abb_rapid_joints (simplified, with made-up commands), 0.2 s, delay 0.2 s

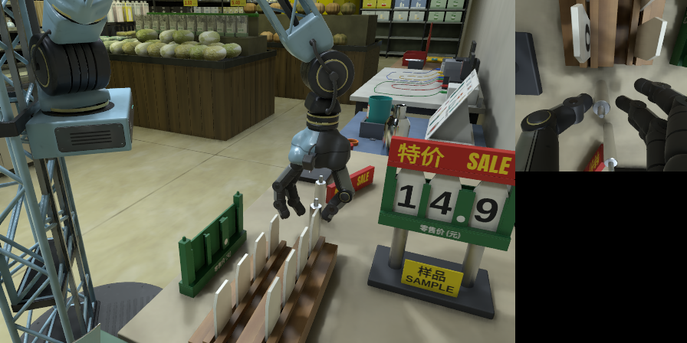R joints 59 38 28 115 -30 35 -150, 534 -357 84, 0 0 -100, -75 66 0, 34, tips 0 -25 176, 30 57 178, 0 33 180, -30 57 178. Torso joints 507. Camera 228 -975 466, 25 88 -40, 96 -28 0
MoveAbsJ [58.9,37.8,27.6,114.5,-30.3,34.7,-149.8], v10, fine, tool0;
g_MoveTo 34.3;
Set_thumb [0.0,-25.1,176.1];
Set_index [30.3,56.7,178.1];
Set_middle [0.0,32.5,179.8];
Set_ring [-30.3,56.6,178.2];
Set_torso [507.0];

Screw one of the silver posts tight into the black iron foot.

g_MoveTo 6.5;
Set_thumb [0.0,-23.2,175.8];
Set_index [30.3,57.2,178.0];
Set_middle [0.0,14.3,177.7];
Set_ring [-30.3,57.2,178.1];
